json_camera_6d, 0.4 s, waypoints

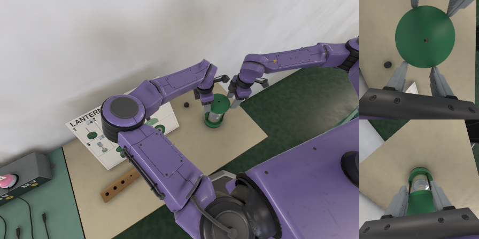R 244 -87 762, -9 49 87, 14 87 -48, 50. L 120 -70 757, 16 45 88, 16 87 -47, 50. Base. Camera 814, -3 -47 -88
{"right": {"position": [0.244, -0.087, 0.762], "rotation": [0.986, -0.076, 0.147, 0.137, 0.869, -0.476], "gripper": 0.050}, "left": {"position": [0.120, -0.070, 0.757], "rotation": [0.975, -0.213, -0.068, 0.157, 0.867, -0.473], "gripper": 0.050}, "base": [0.000, 0.000, 0.000]}

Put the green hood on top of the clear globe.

{"right": {"position": [0.241, -0.077, 0.779], "rotation": [0.983, -0.080, 0.164, 0.149, 0.870, -0.470], "gripper": 0.049}, "left": {"position": [0.124, -0.061, 0.774], "rotation": [0.975, -0.209, -0.083, 0.147, 0.871, -0.470], "gripper": 0.050}, "base": [0.000, 0.000, 0.000]}
